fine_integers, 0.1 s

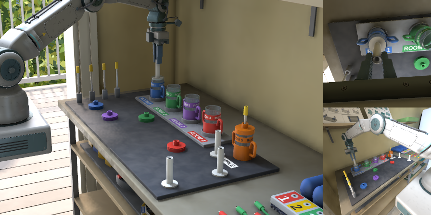R 694 265 188, 0 0 -100, 2 -100 0, 17. Base. Camera -119 -1502 656, 40 86 -33, 91 -42 0
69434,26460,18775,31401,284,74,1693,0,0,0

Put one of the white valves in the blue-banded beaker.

69435,26472,16564,31400,284,79,884,-6,0,-1
